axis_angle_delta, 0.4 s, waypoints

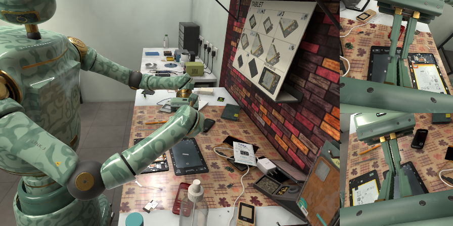R 592 11 129, -1 80 -60, 100 1 -1, 12. L 591 32 117, 1 -85 -52, -100 -1 -1, 2. Base. Camera 567 -655 553, -4 87 -48, 100 5 1

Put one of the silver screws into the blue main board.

right position: -2.6 -4.1 -1.7; rotation: -0.94 0.07 -0.34 9.1; gripper: 1.2
left position: -2.8 0.1 -1.4; rotation: -0.12 0.87 0.48 29.2; gripper: 0.4
base: 0.0 0.0 0.0
